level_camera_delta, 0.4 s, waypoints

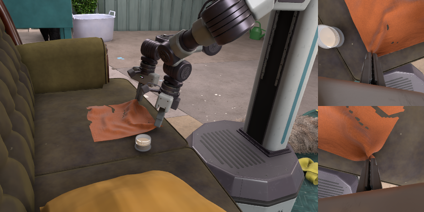R -56 489 1030, -21 97 -9, -85 -14 51, 2. L 26 490 831, -23 97 -4, 25 9 96, 2. Camera 926, 3 44 90, 100 -7 0

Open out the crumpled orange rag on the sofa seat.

R524512510501500497503 L522512510501500496503
